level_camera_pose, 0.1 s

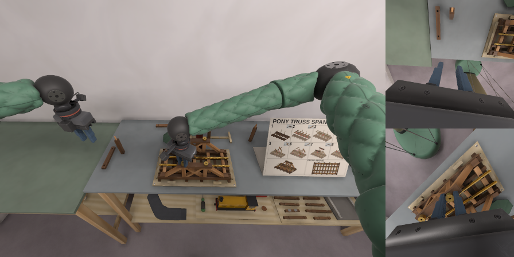R -42 572 383, 1 100 0, -87 1 50, 19. L -409 437 405, 0 100 0, 98 0 -18, 32. Base. Head 1 43. Camera 1599, 0 69 73, 100 0 0
R489643346501600500413501550019 L398609351500600500598500482032 B500500500 E500500

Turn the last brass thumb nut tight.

R489643346500600500418500558000 E499500
